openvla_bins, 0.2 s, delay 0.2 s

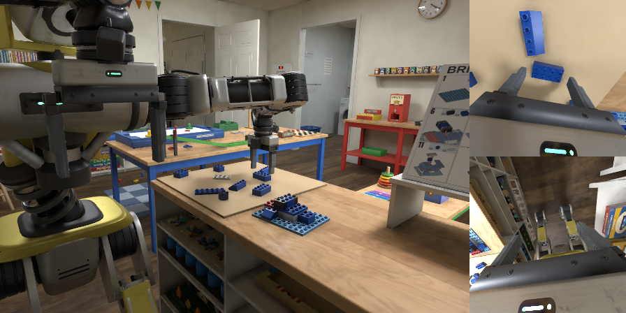R -156 3 397, -1 97 23, -78 14 -61, 110. L 99 41 1109, 0 97 23, 63 18 -76, 82. Base. Camera 1144, 1 -97 -23

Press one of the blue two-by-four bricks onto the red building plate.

128 128 128 128 128 128 255 128 135 129 128 128 128 190 128 128 128
